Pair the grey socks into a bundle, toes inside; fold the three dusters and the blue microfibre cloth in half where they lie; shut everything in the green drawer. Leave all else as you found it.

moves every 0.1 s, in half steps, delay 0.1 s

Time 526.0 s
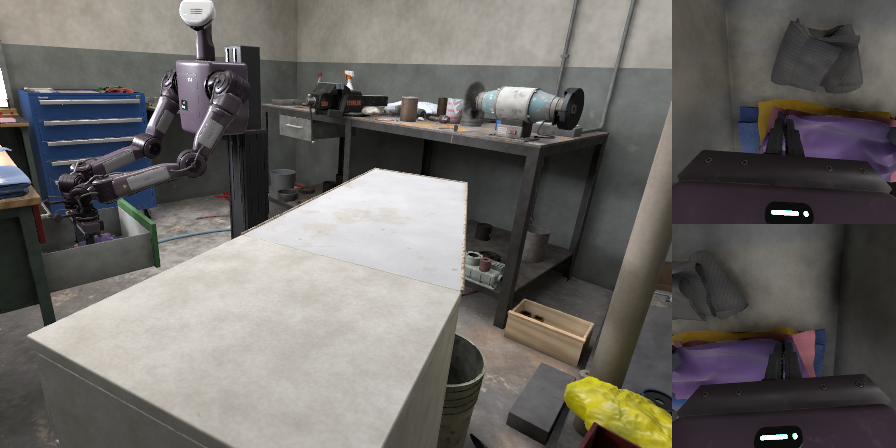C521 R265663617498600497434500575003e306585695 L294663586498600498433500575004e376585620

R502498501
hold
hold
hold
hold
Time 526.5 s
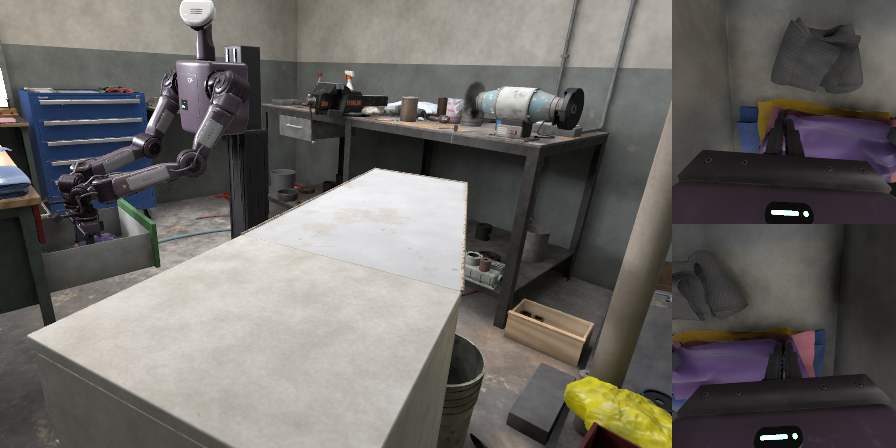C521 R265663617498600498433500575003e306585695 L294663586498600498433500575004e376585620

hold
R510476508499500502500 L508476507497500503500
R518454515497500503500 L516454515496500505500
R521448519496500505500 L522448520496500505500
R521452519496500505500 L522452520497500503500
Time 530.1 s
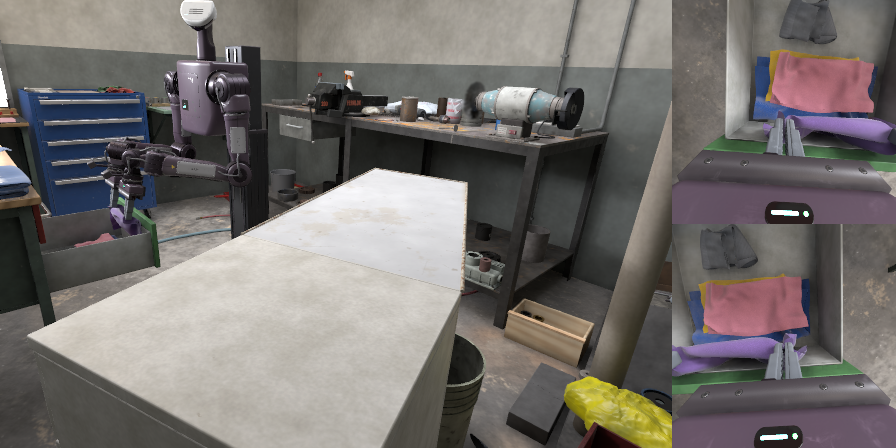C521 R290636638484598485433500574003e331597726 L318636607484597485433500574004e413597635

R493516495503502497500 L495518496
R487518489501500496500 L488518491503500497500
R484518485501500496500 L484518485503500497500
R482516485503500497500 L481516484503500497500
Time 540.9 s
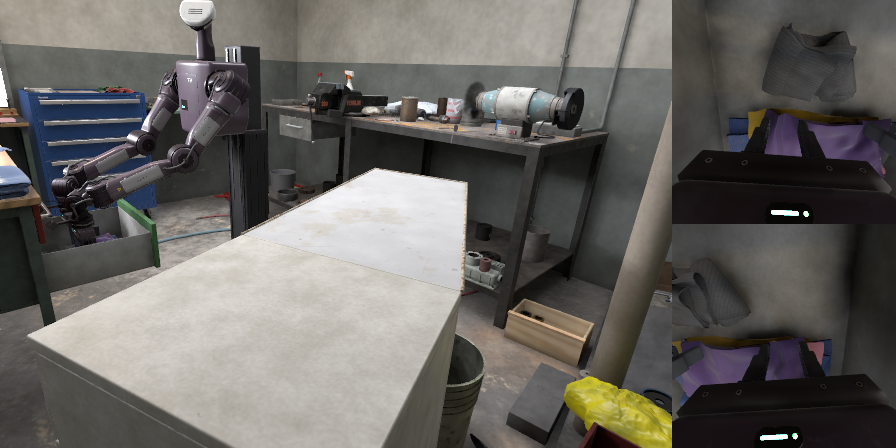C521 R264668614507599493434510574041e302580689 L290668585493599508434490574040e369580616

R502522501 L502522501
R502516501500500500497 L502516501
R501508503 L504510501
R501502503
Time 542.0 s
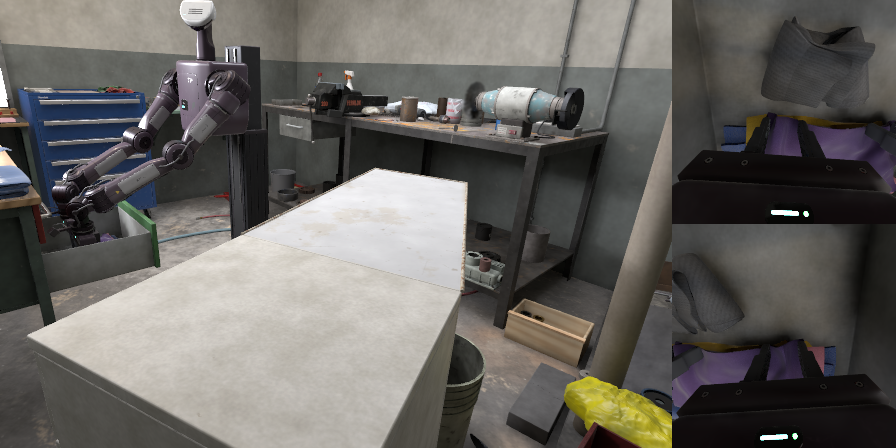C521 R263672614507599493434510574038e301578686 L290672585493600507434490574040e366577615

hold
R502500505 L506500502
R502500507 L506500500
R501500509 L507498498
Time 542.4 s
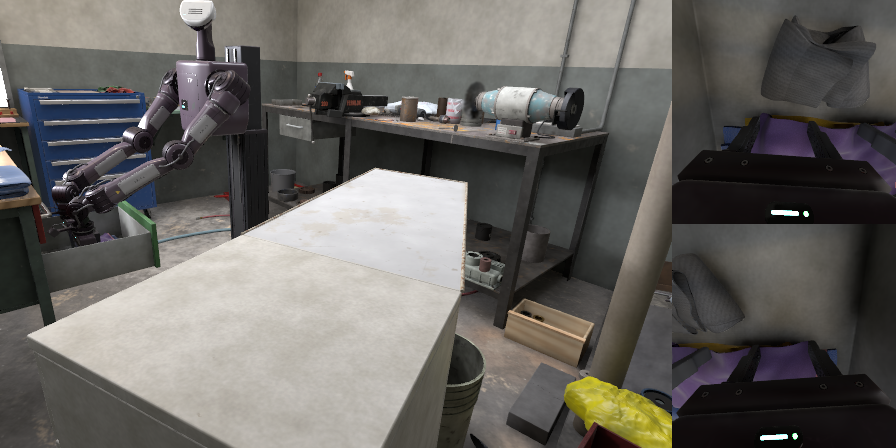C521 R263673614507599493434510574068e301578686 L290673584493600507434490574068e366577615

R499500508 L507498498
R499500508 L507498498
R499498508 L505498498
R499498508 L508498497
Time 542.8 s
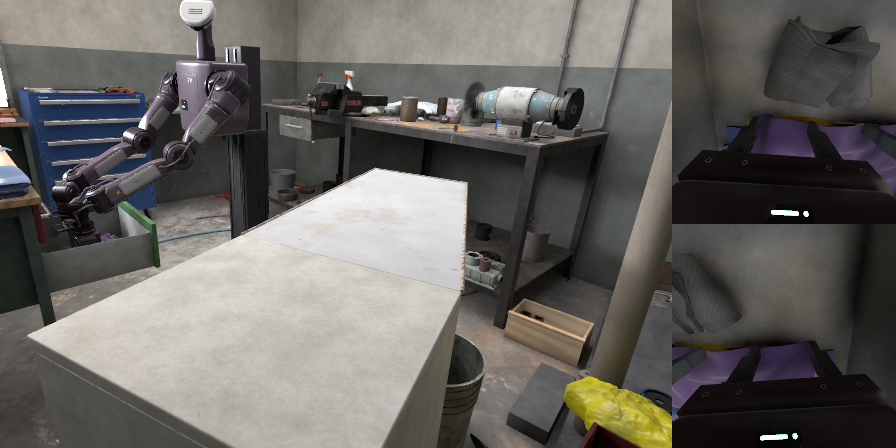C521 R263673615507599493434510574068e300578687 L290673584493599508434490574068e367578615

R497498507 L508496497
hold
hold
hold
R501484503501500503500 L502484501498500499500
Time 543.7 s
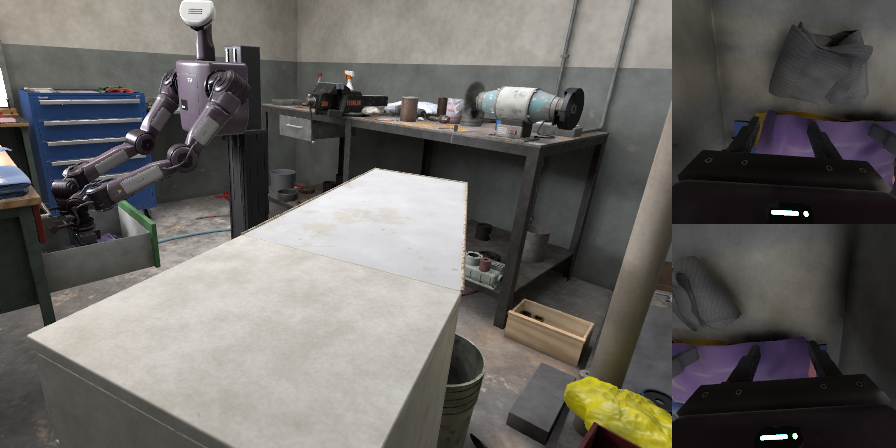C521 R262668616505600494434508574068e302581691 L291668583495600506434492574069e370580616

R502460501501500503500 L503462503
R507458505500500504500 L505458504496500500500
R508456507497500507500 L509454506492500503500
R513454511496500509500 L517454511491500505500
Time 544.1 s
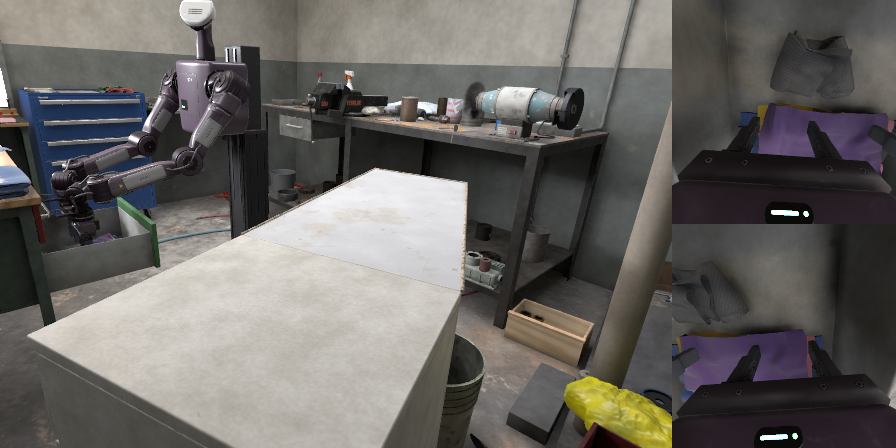C521 R263660616503600495433506574068e303583693 L292660583495600503434494575069e374584618

R519452516496500509500 L523454513491500505500
R524450520494500509500 L528452515490498505500
R528448522494502509500 L531448519490498505500
R531446525496502511500 L535446520491500505500
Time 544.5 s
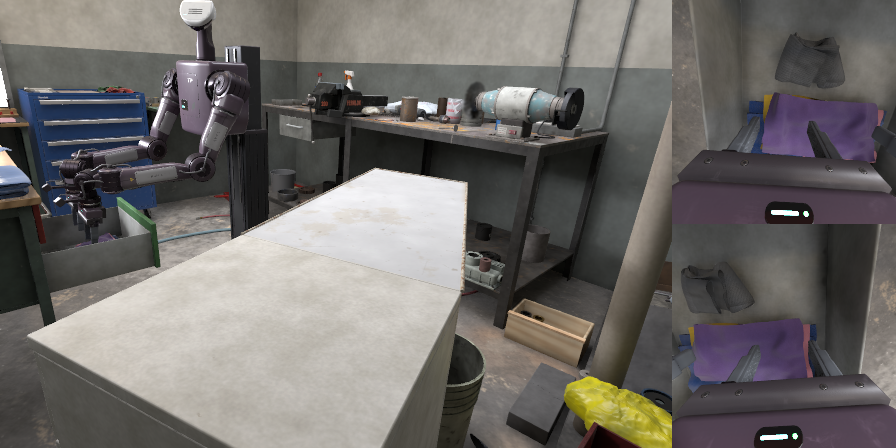C521 R266649619495599491433504574068e310589700 L296649586491599496433497574069e383590624

R534444528496500511500 L539444522491500505500
R535442531496500509500 L544442524491500505500
R535444531497500507500 L542444523491500505500
R522466520 L526466515495500502500
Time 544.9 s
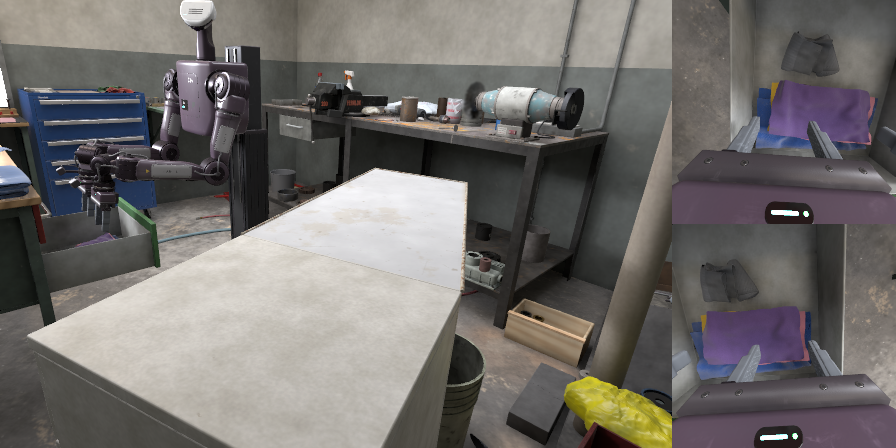C521 R273637625487598487433501575068e321594707 L305637591486598489433499575069e394595631

R509490506499500502500 L509490506
hold
hold
hold
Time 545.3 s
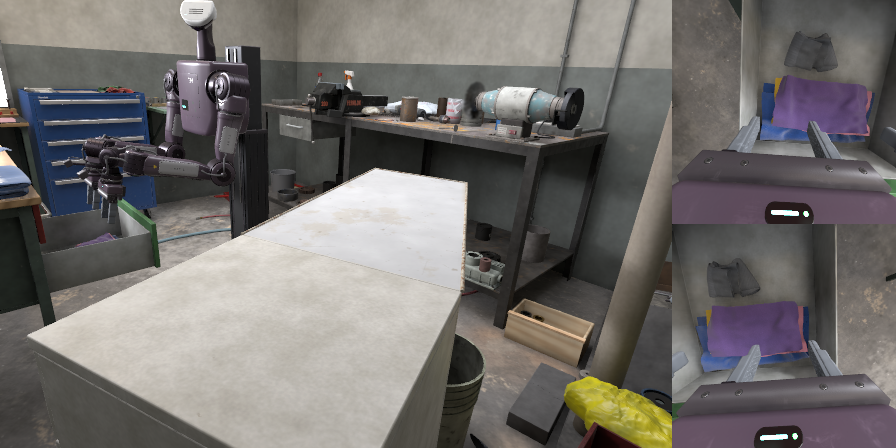C521 R276633628485598486434500575068e324595709 L308633592485598487433500575069e397595633

hold
R507488516499500502492 L510488495497500503500
R512480530497500503500 L519478490496500505500
R518476537497500503500 L524474488495500507500
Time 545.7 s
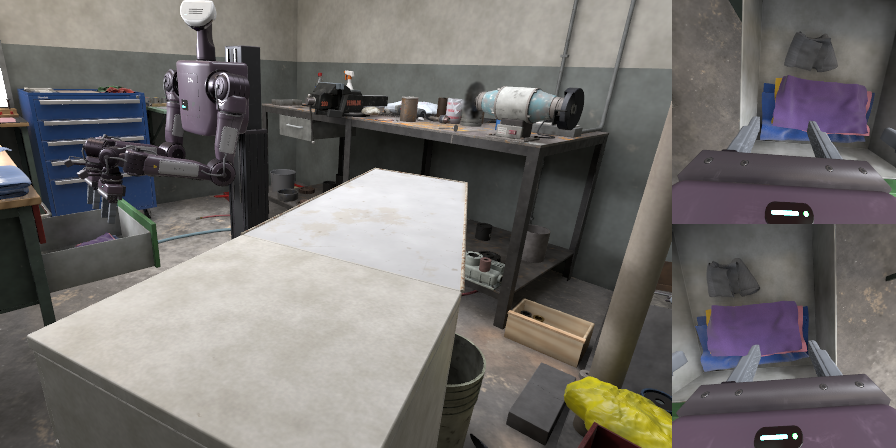C521 R277632629485598486434500575068e326595710 L309632592484598486433500575069e398596633

R520480538497500503500 L524474488493500506500
R520484538496500505492 L524476488493500506500e510502506
R521488538 L522476487493500506500e507502509
R524492537499500504492 L521476489496500505500e511502511
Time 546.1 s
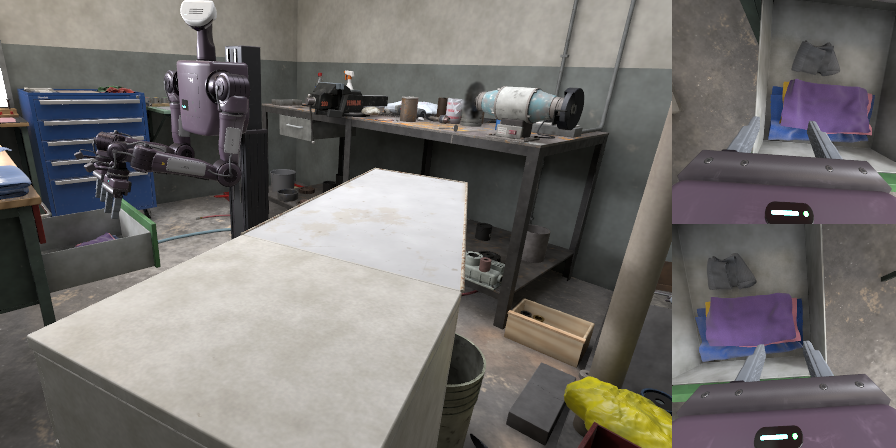C521 R281627637482597483434500575052e333597717 L314626589480596482433500574069e402596635

R528496539497500503500 L522474487496500505500e513502510
R532498545497500503492 L522474487493500506500e513502510
R539502550 L522476487493500506500e512502509
R543506554499500502492 L522476487495500507500
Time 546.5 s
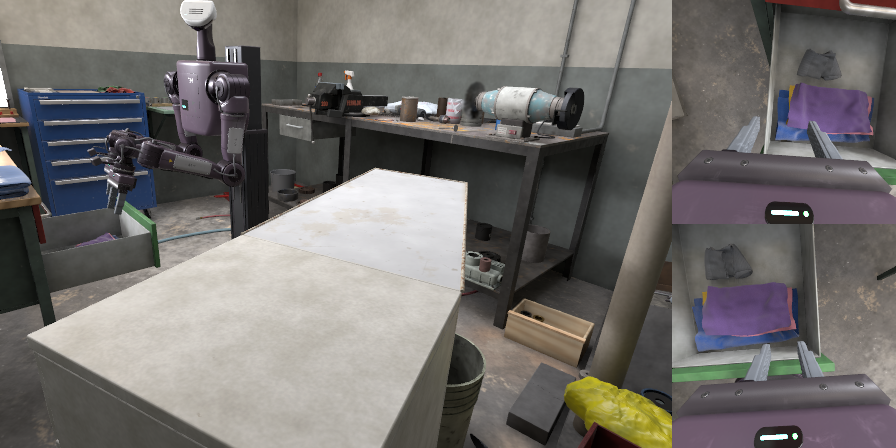C521 R287626646479596481434500575036e339597727 L318621586475594478433500575069e405597638

R544508552e516490564 L521476489495500507500
R535510542500500500492 L524474488493500506500
R527512530500500500500 L524476488494500504500
R517516517500500500492 L522476487494500504500
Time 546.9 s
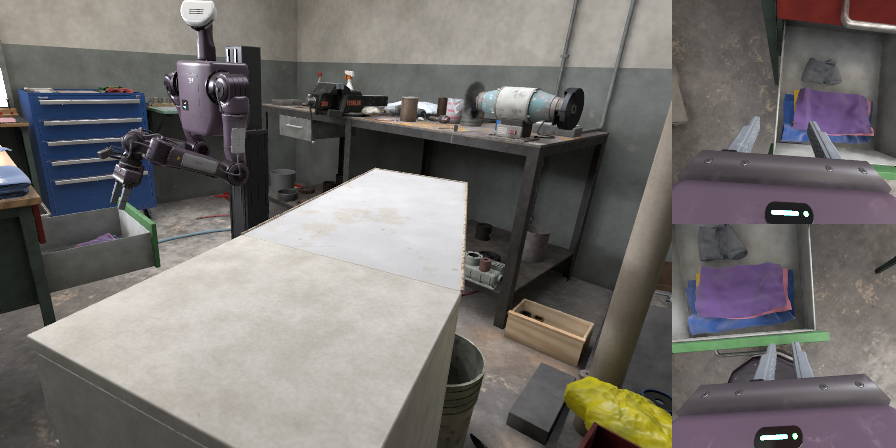C521 R296628656478596481434500575020e343595741 L323616583471592474434500575069e408597641

R507520509 L520478488494500504500
R503526503500500500495 L513484494
R504532501 L505494498499500502500
R503538503500500500497
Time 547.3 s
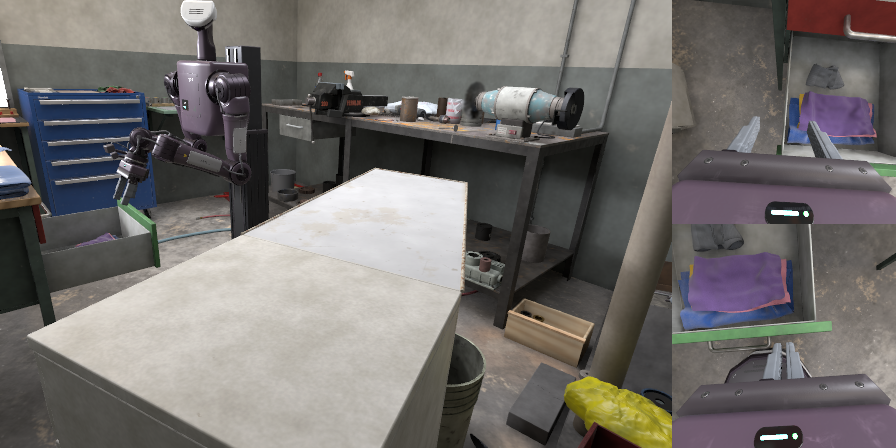C521 R298634659478596481434500575005e332593750 L327611580468590471434500575069e408597644

R503542503
R504548501
R502546501499500497500
R499528502
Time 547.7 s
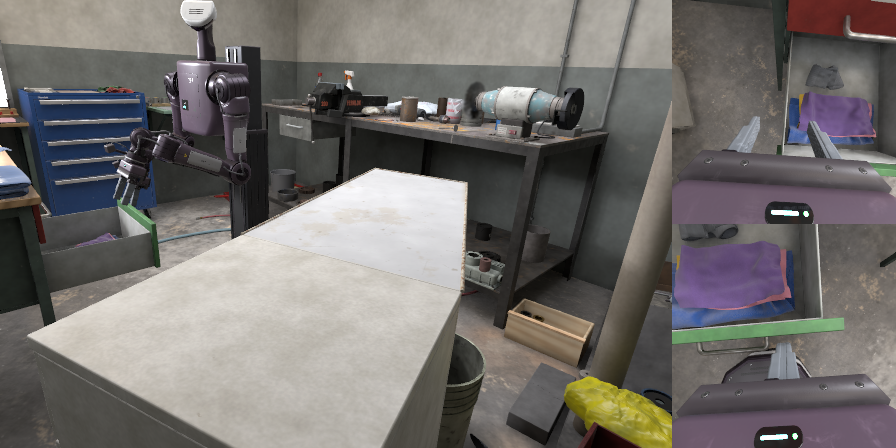C521 R299642659478596481434499575000e319589755 L327611580468590471434500575069e409597644

R501508503
hold
hold
hold
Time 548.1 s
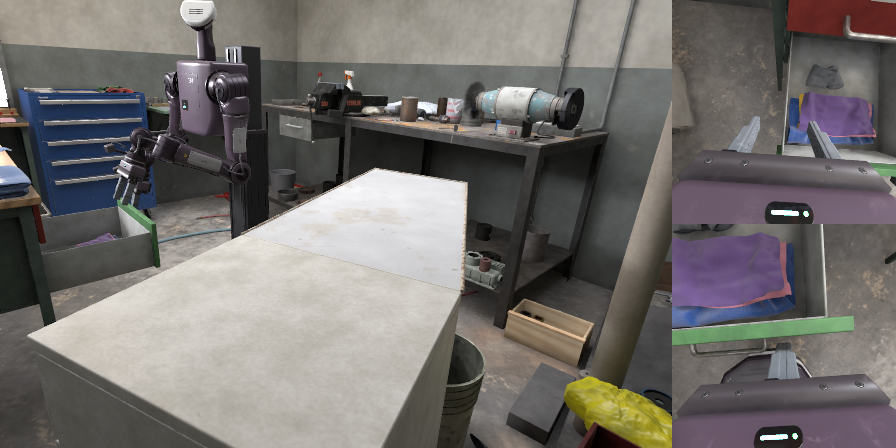C521 R298646659479596481434500575000e315587756 L327611580468590471434500575069e409597644

hold
R500500500
R501500498 L500500500
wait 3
R498500499
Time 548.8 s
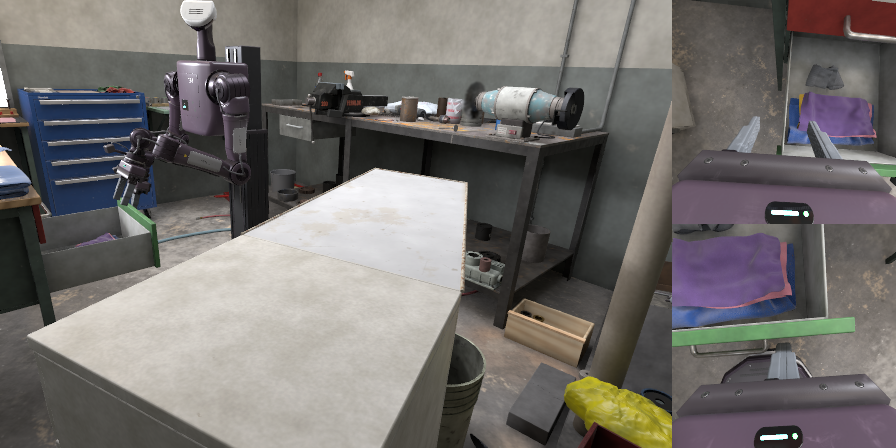C521 R298646659479596481434500575000e315587755 L327611580468590471434500575069e409597644

R497500497
R496500494
R494500493
R490500492
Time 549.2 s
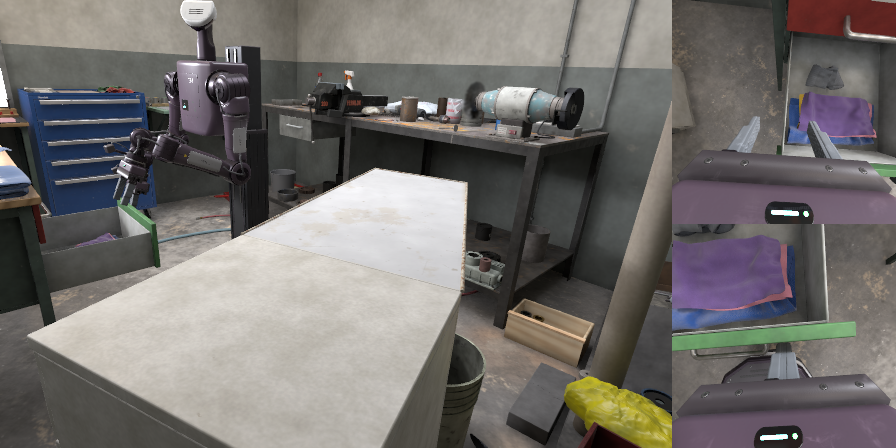C521 R297646658479596481434501575000e315588755 L327611580468590471434500575069e409597644

R490500492499500502500
R489500489
R486500486499500502500
R483500483497500503500
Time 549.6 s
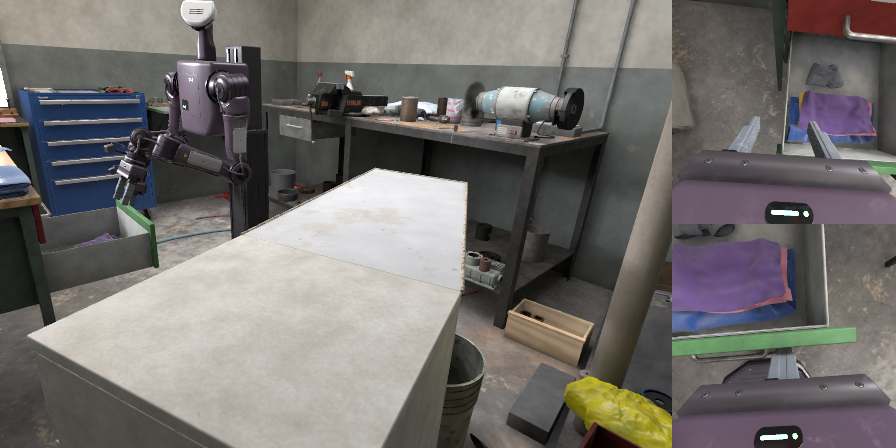C521 R295646656478596480434500575000e314589753 L327611580468590471434500575069e409597644

R481500482493500506500
R478500480493500508500
R474500479493500508500e449482493
R471500476493500508500e455484489
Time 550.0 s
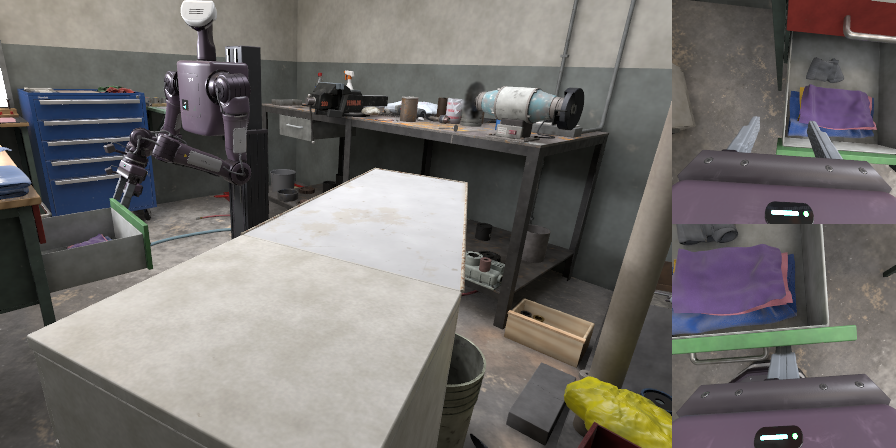C521 R291647652474594477433500575000e308587752 L327611580468590471434500575069e409597644

R470500473493500508500e463486485
R468500472493500508500e468488483
R467498470493500506500e471490482
R467498470493500506500e474490479
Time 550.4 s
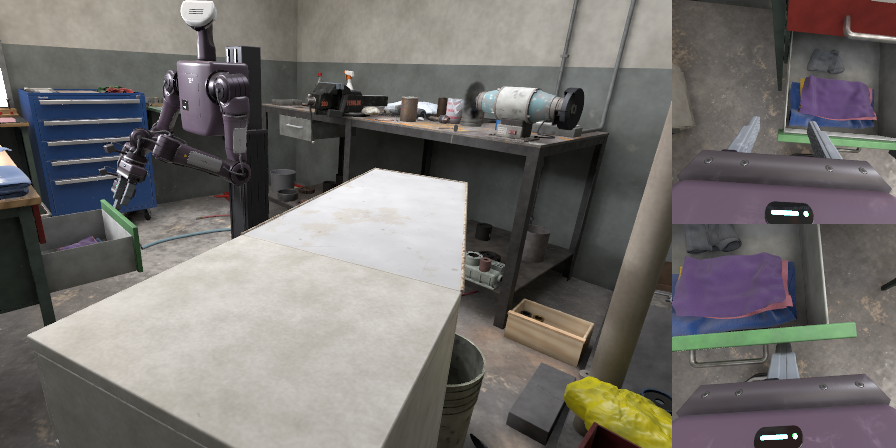C521 R283647645469591472433500575000e298583748 L327611580468590471434500575069e409597644

R465498469493500508500e476492480
R467498470494500509500e478492480
R467498470494500509500
R467498470493500508500
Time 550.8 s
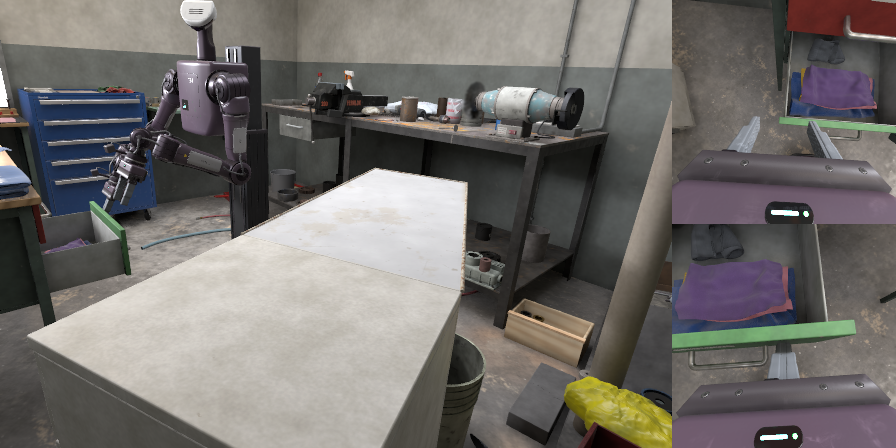C521 R277647639465588469433500574000e294582745 L327611580468590471434500575069e409597644

R469498471493500508500
R470498471490500509500
R470498471489500511500
R469498471489500511500
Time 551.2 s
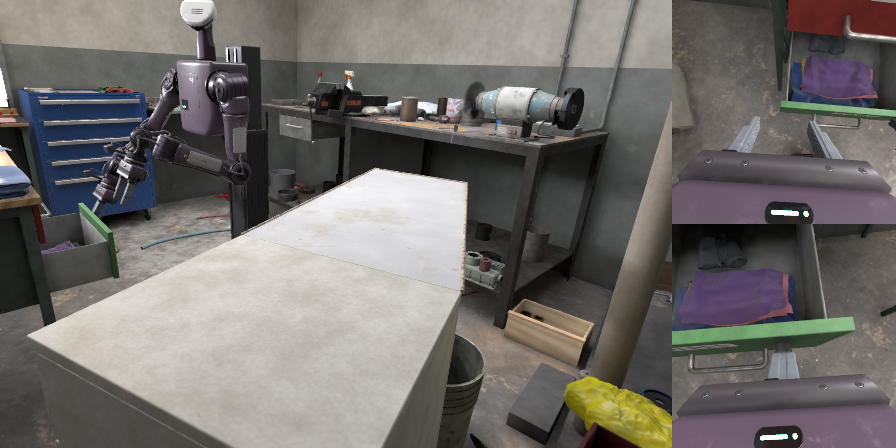C521 R269647633459583463433500575000e290580741 L327611580468590471434500575069e409597644

R467498468489500511500
R467498468489500513500
R467498468489500513500
R467498470489500513500
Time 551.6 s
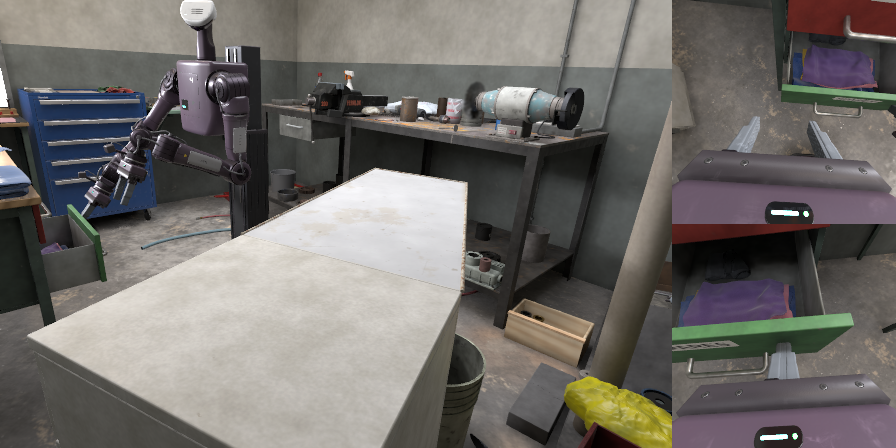C521 R262647626452576457433500575000e286578737 L327611580468590471434500575069e409597644

R467498470489500511500e489496472
R467498470489500511500e490496470
R469498471489500513500
R470498471489500513500
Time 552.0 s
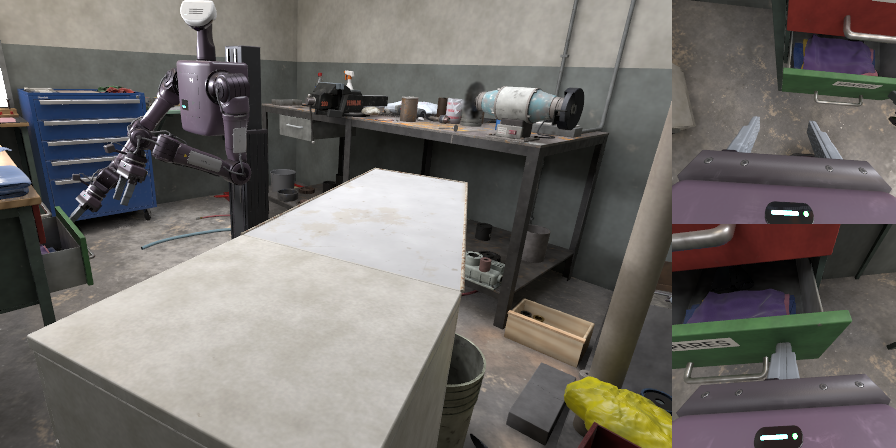C521 R254648620445568451433500575000e284577731 L327611580468590471434500575069e409597644

R472498472489500511500
R473498475489500511500
R475498475489500511500
R478498479489500511500
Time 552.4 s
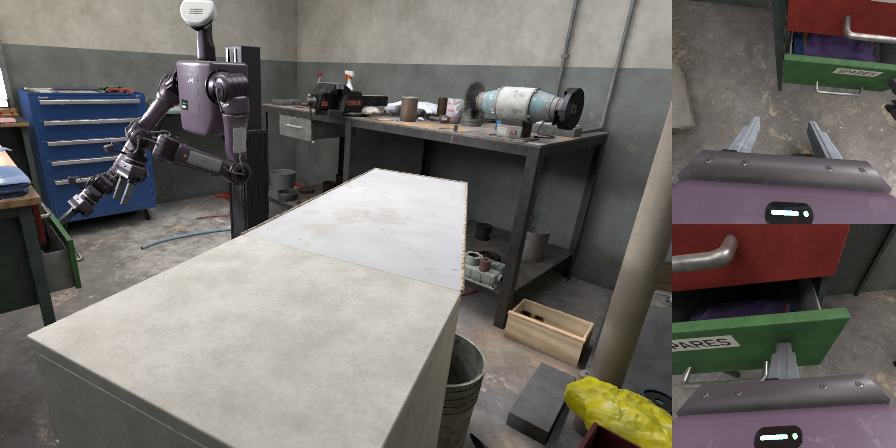C521 R248648614440559446433500575000e284578726 L327611580468590471434500575069e409597644

R481498482491500512500
R483498483493500508500
R483498483496500505500
R484498485496500505500
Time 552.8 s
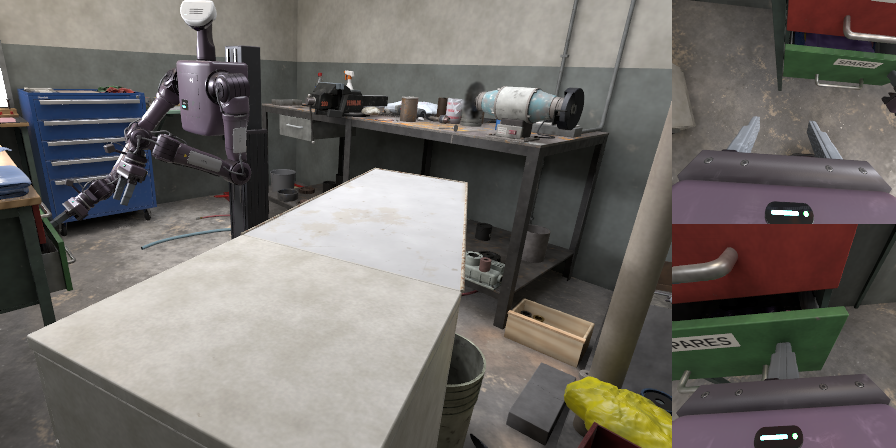C521 R243648610436551443433500575000e285579721 L327611580468590471434500575069e409597644

R486498486496500505500
R488498487497500503500
R487498489497500503500
R489498489497500503500e499496480
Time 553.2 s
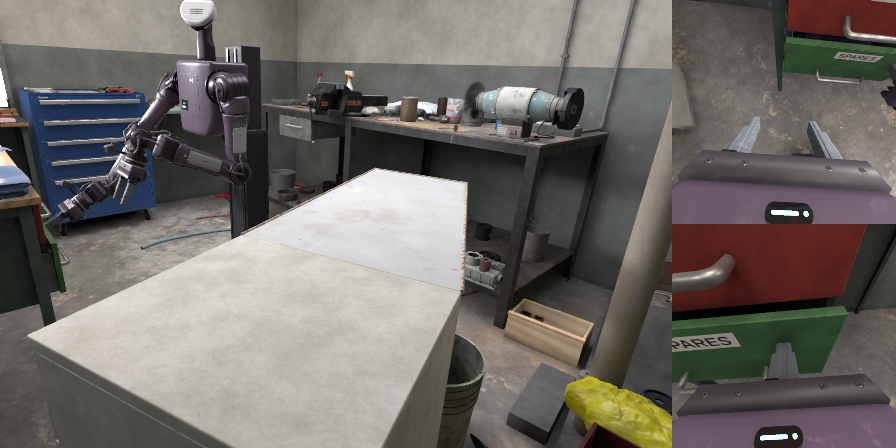C521 R240648607434547441433500575000e286580717 L327611580468590471434500575069e409597644

R489498489497500503500e498496482
R491498490497500503500
R492498493499500504500
R497498497499500504500
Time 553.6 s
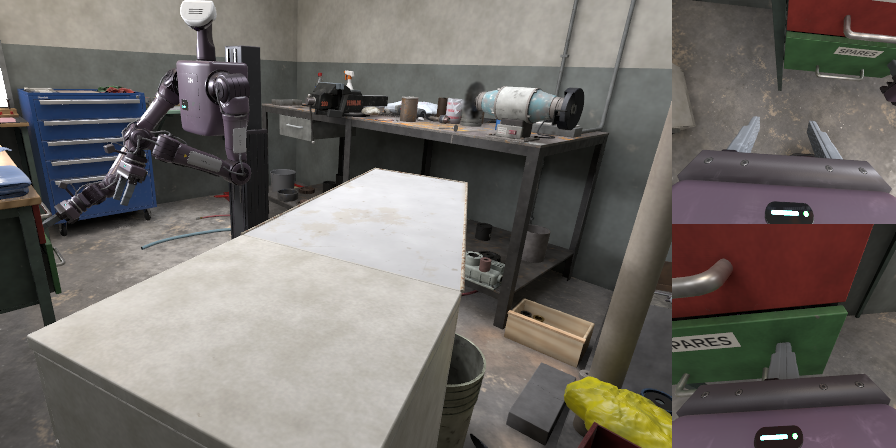C521 R238648605433545440434500575000e286579714 L327612580468590471434500575069e409597644

hold
R500498500
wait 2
R499498497
R495498496
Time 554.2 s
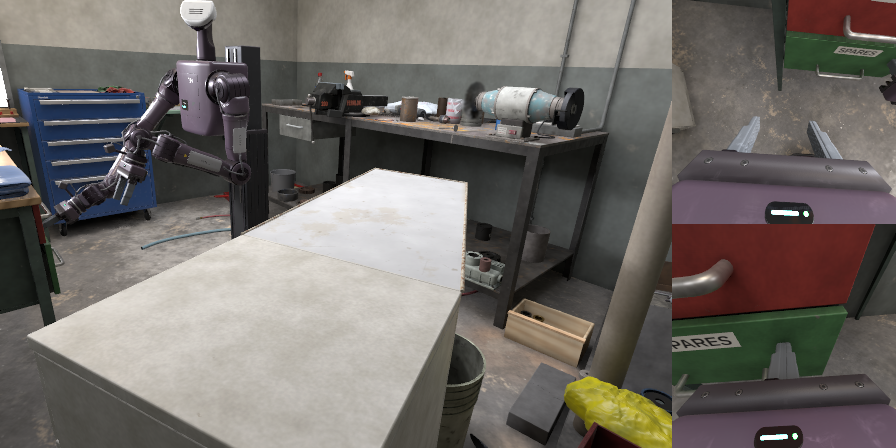C521 R237648604433544440434500575000e287579713 L327611580468590471434500575069e409597644

R494498493
R494498493
R496498494
R495498496
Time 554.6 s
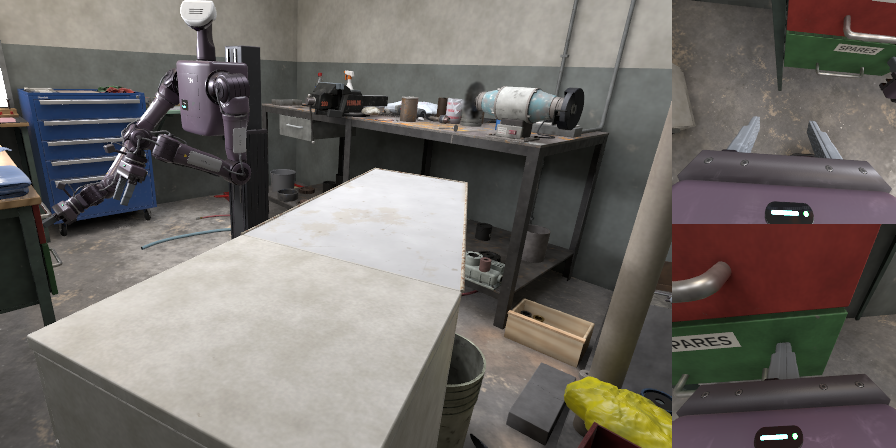C521 R236648603433543440434500575000e287579712 L327611580468590471434500575069e409597644

R495498496
R493498495
hold
hold
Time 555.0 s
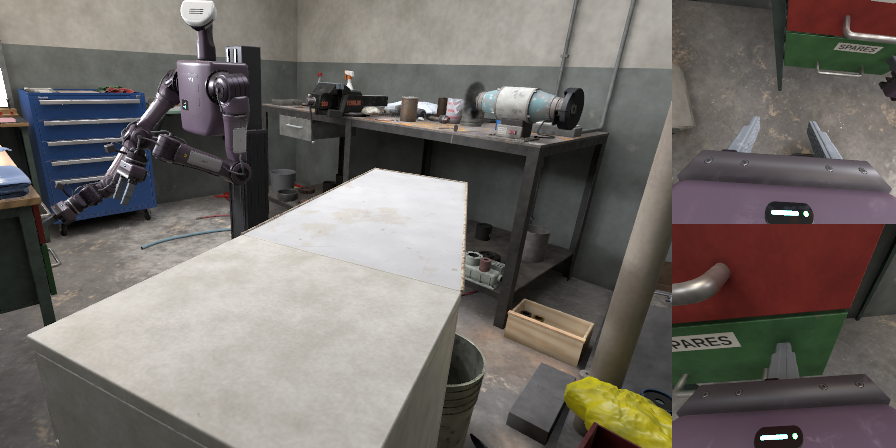C521 R235648603433544440433500575000e287579711 L327611580468590471434500575069e409597644

hold
R505498504501500498540
R514496514503500497540
R525496525504500495540
R528492526504500495540
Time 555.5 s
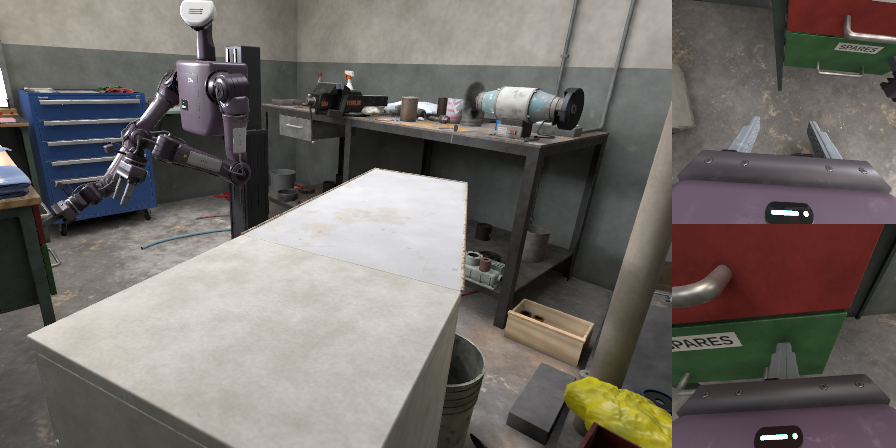C521 R237647604433545441434500575000e287579713 L327612580468590471434500575069e409597644

R528492526504500495540
R530492527504500495540
R530490529507500492527e486490531
R531486529511500489500
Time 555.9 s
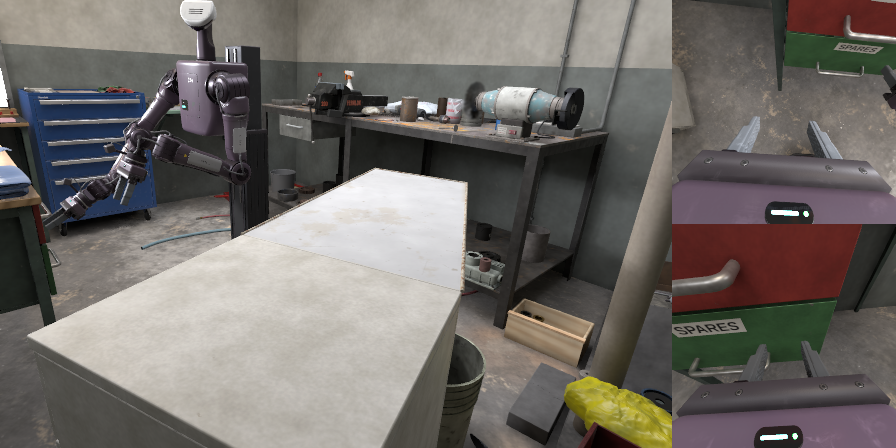C521 R243646609435550442434500575055e285579721 L327611580468590471434500575069e409597644

R531482531511500487500
R533480532511500487500
R534476535511500487500
R536472535511500487500
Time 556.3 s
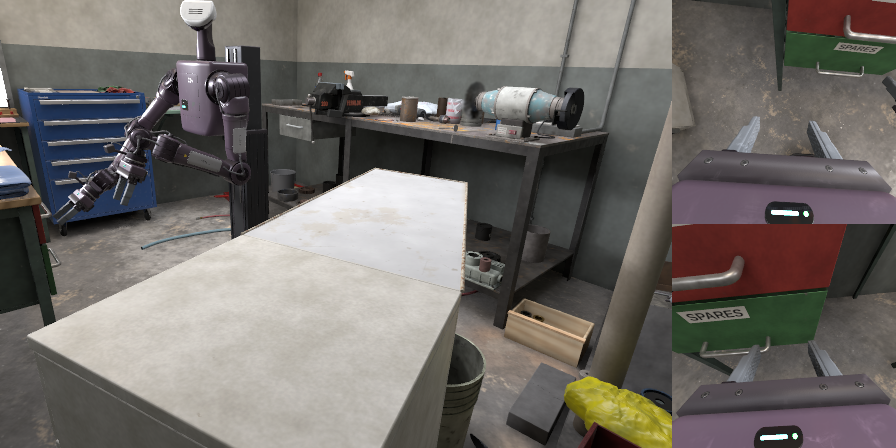C521 R250642616440560447434500575068e283577729 L327611580468590471434500575069e409597644

R535468537513500488500
R535466537513500488500
R536464540511500487500
R540464541511500487500e515504534
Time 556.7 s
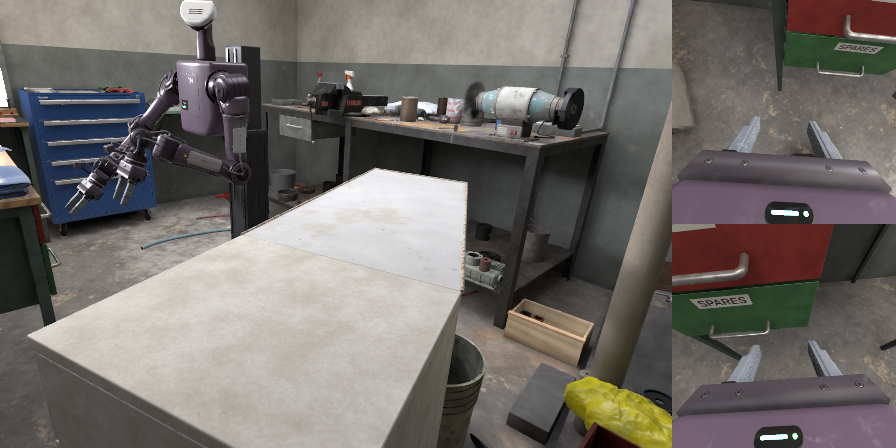C521 R258636624447570453434500575068e283575738 L327611580468590471434500575069e409597644

R539462543511500487500e525512529
R538460541511500487500e538524524
R522476526507500492500
R507492509
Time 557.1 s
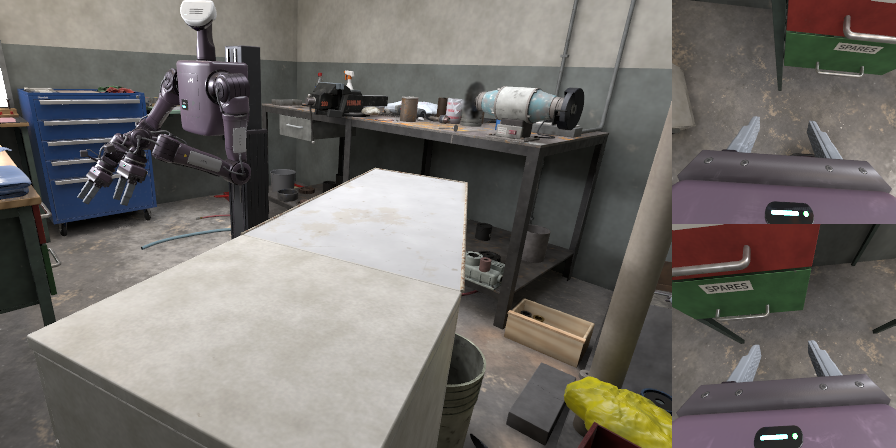C521 R266627633454579459433500574068e288577745 L327611580468590471434500575069e409597644

hold
hold
hold
hold
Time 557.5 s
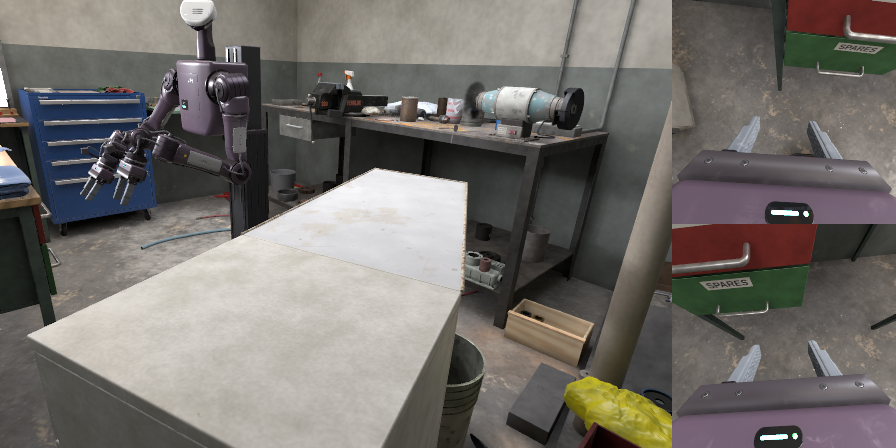C521 R267626634455580459433500574068e289578746 L327612580468590471434500575069e409597644

hold
hold
hold
hold
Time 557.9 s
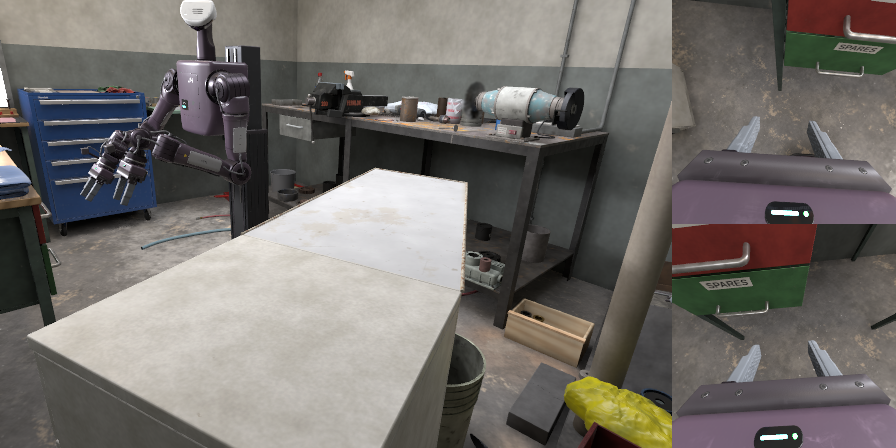C521 R267626634455580459433500575068e289578746 L327611580468590471434500575069e409597644

hold
hold
hold
hold
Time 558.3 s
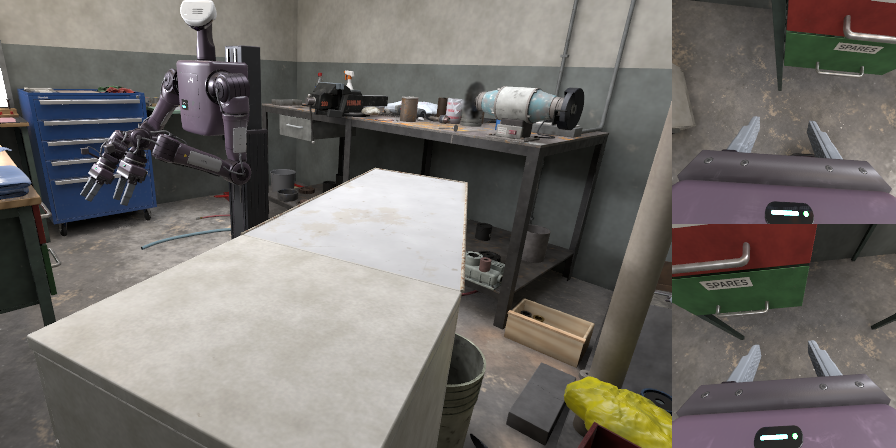C521 R267626634455580459433500575068e289578746 L327611580468590471434500575069e409597644

done
